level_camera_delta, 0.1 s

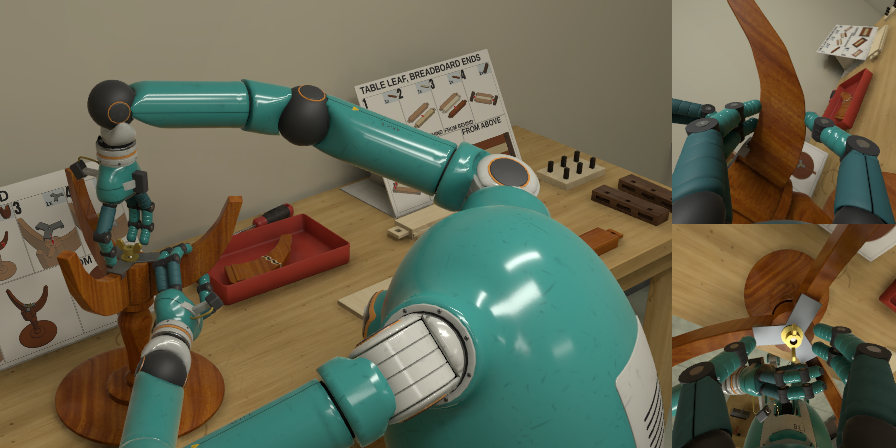R -315 833 1523, 0 100 1, 36 -1 93, 63, tips 0 -40 145, 12 40 147, -12 40 147. L -214 880 1539, 9 -20 98, 54 83 12, 46, tips 0 29 145, 12 -32 146, -12 -35 147. Base. Camera 1122, 1 46 89, 100 -1 0

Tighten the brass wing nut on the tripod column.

R500483510500499500508t500496500i500503500m500503500 L498507500499500498485t500472490i500528491m500529491 B500500500
